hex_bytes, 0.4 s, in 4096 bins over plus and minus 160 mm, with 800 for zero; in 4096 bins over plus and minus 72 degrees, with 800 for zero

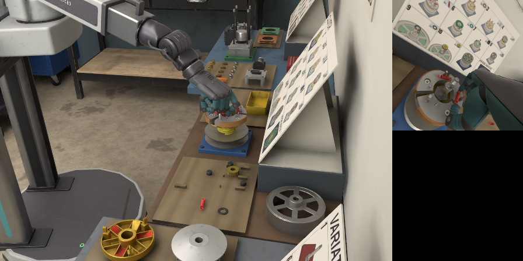R 46 552 1040, 6 100 -3, 87 -7 -49, 14, tips 17 23 104, 17 73 105, 7 33 71, -8 29 65, -17 31 57. Base. Camera 660, -2 50 87, 100 4 0

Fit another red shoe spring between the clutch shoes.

80980183F800800800FF6800800800800800800800800800800800800800800800800800800
